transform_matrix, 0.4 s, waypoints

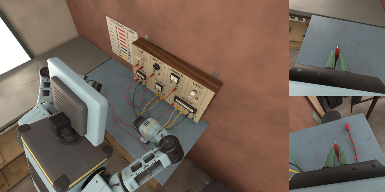R 435 -236 51, 4 -67 -74, -100 -1 -4, 12. L 434 467 63, 9 69 -72, 99 -13 1, 12. Base. Camera 113 -419 1099, 44 40 -81, 68 -74 0
right matrix: -0.021 -0.999 0.040 0.435 -0.740 -0.011 -0.673 -0.236 0.673 -0.044 -0.739 0.051; gripper: 0.012
left matrix: 0.088 0.992 0.093 0.434 0.713 -0.128 0.689 0.467 0.696 0.006 -0.718 0.063; gripper: 0.012
base: 0.000 0.000 0.000

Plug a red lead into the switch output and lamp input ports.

right matrix: 0.147 -0.929 0.339 0.489 -0.798 -0.314 -0.514 -0.236 0.584 -0.195 -0.788 0.106; gripper: 0.000
left matrix: 0.311 0.900 0.305 0.462 0.647 -0.435 0.627 0.379 0.697 0.002 -0.717 0.165; gripper: 0.000
